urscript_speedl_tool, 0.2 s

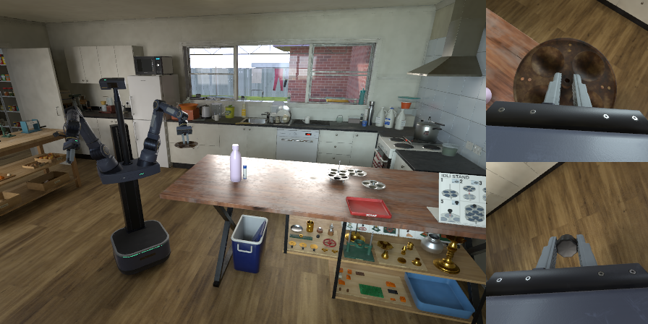R -1039 536 1504, 10 80 -60, -83 39 40, 30. L -419 530 1881, 20 73 -65, -95 0 -30, 17. Base. Camera 894, 0 34 94, 100 0 0

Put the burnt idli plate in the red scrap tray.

speedl(in_tool([0.001, 0.003, -0.002, 0.00, 0.00, 0.00]), a=5) # right
rq_move(255) # right
speedl(in_tool([0.000, 0.003, -0.003, 0.00, 0.00, 0.00]), a=5) # left
rq_move(254) # left
set_base([0.189, -0.228, 0.04])
